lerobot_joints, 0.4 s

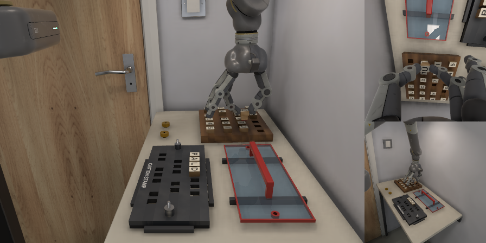R joints 1 54 17 95 -35 40 -150, 630 112 104, 1 0 -100, -98 19 -1, 18, tips 0 -22 175, 30 101 174, 0 19 178, -30 100 174. Torso joints 949. Camera 347 -590 354, 13 92 -36, 99 -16 -4
{"j1.pos": 1.4, "j2.pos": 53.9, "j3.pos": 16.9, "j4.pos": 94.7, "j5.pos": -35.2, "j6.pos": 39.9, "j7.pos": -150.0, "grip.pos": 12, "thumb_x.pos": 0.0, "thumb_y.pos": -22.3, "thumb_z.pos": 175.5, "index_x.pos": 30.3, "index_y.pos": 100.7, "index_z.pos": 173.9, "middle_x.pos": 0.0, "middle_y.pos": 19.2, "middle_z.pos": 177.7, "ring_x.pos": -30.3, "ring_y.pos": 100.2, "ring_z.pos": 174.0, "t1.pos": 949.3}

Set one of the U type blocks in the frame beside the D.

{"j1.pos": 9.8, "j2.pos": 46.9, "j3.pos": 15.9, "j4.pos": 111.3, "j5.pos": -35.6, "j6.pos": 29.3, "j7.pos": -149.2, "grip.pos": 2, "thumb_x.pos": 0.0, "thumb_y.pos": -8.5, "thumb_z.pos": 170.6, "index_x.pos": 30.3, "index_y.pos": 94.9, "index_z.pos": 175.8, "middle_x.pos": 0.0, "middle_y.pos": -3.8, "middle_z.pos": 167.7, "ring_x.pos": -30.3, "ring_y.pos": 95.5, "ring_z.pos": 175.3, "t1.pos": 949.3}
